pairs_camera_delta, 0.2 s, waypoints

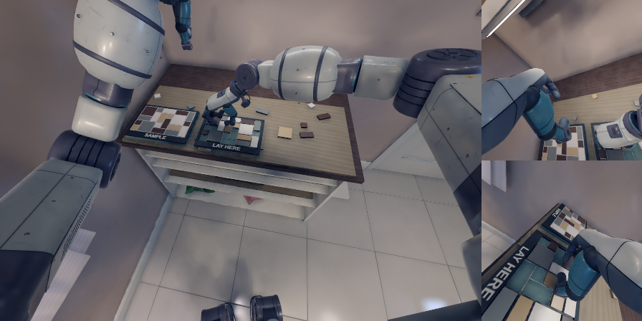R -83 -154 784, 0 55 83, -98 -14 10, 16, tips 24 32 133, 25 84 136, 9 54 91. L -161 -364 574, 0 55 84, 16 82 -54, 33, tips 23 -22 138, 24 -95 140, 9 -54 93. Base. Camera 615, 0 -55 -84

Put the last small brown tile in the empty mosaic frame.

R: position x=+1 y=-1 z=-1 grip=-1 thumb thumb_x=+0 thumb_y=-1 thumb_z=+0 index index_x=+0 index_y=-1 index_z=+0 middle middle_x=+0 middle_y=+0 middle_z=+1 | L: position x=+0 y=+0 z=+0 grip=+1 thumb thumb_x=+0 thumb_y=+0 thumb_z=+0 index index_x=+0 index_y=+0 index_z=+0 middle middle_x=+0 middle_y=+0 middle_z=+0
